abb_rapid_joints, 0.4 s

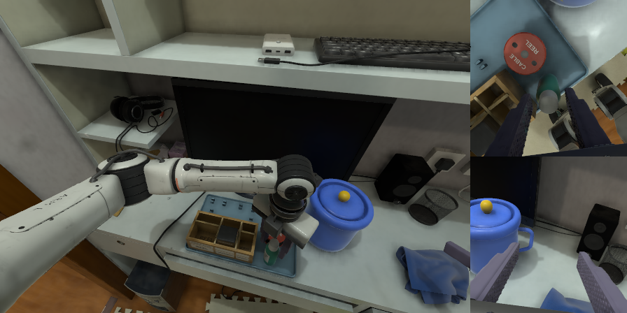R joints -36 35 45 127 86 -52 -35, 418 -392 225, 84 34 -42, 38 -93 0, 81. L joints 67 9 -81 96 68 -97 54, 385 -24 105, 0 0 -100, -50 -87 0, 46. Torso joints 390. Base. Head 14 42. Camera 151 20 606, 72 18 -67, 24 -97 0
T_ROB_R: MoveAbsJ [-36.1,35.3,44.6,127.2,85.6,-51.9,-35.1], vmax, fine, tool0;
T_ROB_R: g_MoveTo 80.9;
T_ROB_L: MoveAbsJ [66.7,9.3,-81.1,96.3,67.6,-96.8,53.9], vmax, fine, tool0;
T_ROB_L: g_MoveTo 46.3;
Set_torso [390.0];
Set_base [0.0,0.0,0.0];
Set_head [14.0,42.0];

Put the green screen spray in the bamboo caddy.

T_ROB_L: MoveAbsJ [66.7,9.3,-81.3,96.5,67.3,-96.8,54.1], vmax, fine, tool0;
T_ROB_L: g_MoveTo 6.3;
